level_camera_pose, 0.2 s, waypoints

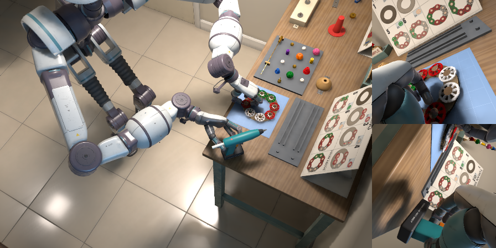R 51 1386 647, 33 19 -92, 94 5 34, 39, tips 26 49 153, 34 96 156, 5 121 154. L 160 1463 896, 4 100 0, -97 4 24, 21, tips 24 -29 133, 25 -86 136, 9 -55 80. Base. Camera 1476, -7 88 48, 100 8 0
R513846412533519408594505534039t500500500i500500500m500500500 L540866474504600500403504524021t500500500i500500500m500500500 B500500500

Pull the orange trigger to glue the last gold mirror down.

R513851412534517408593509536024t506522491i497476495 L540866474504600500403504524006t500495498i501507497m500499499
